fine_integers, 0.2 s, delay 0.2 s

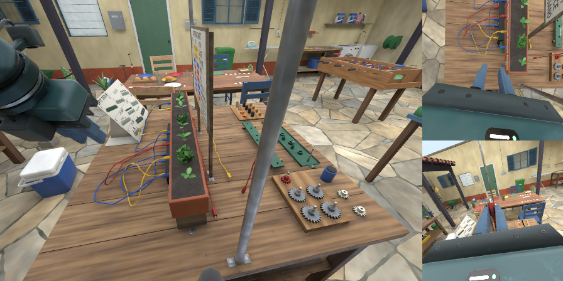R 561 -178 758, 96 27 0, 27 -96 0, 13. L 371 223 408, 51 1 -86, 0 -100 -1, 25. Base. Head 0 35. Camera 117 0 578, 82 0 -58, 0 -100 0
56114,-17773,75810,-20683,-2900,-20792,1326,37072,22323,40800,-30220,11,-8287,2525,0,0,0,-18,6177

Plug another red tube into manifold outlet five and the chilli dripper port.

56014,-17914,84260,-17988,-2302,-23163,27,37046,22332,40803,-30222,10,-8291,2525,-6,13,0,-27,6174
